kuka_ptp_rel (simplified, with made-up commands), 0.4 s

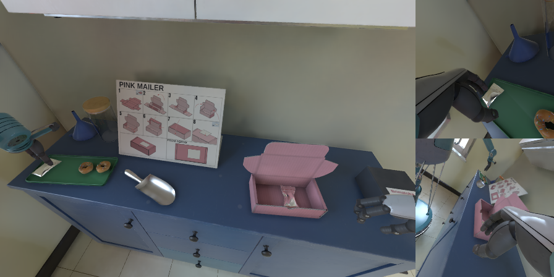R joints -6 76 5 109 113 -62 -64, 380 -356 920, 4 10 -99, 34 93 11, 36, tips 15 21 125, 21 72 125, 4 72 125. L joints 47 85 -58 88 46 -63 89, 434 648 890, 4 0 -100, -35 -94 -1, 50, tips 15 -14 125, 21 -80 125, 4 -79 125. Torso joints 303. Base. Head 10 44. Camera 151 14 1363, 71 13 -69, 18 -98 0

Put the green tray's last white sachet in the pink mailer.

R: PTP_REL {A1 -0.56, A2 0.17, A3 0.68, A4 0.18, A5 0.17, A6 0.01, A7 0.05}
R: GRIP(35.7)
L: PTP_REL {A1 8.75, A2 -6.40, A3 -6.16, A4 -16.29, A5 1.19, A6 -0.66, A7 0.22}
SET_torso({t1 -1.2})
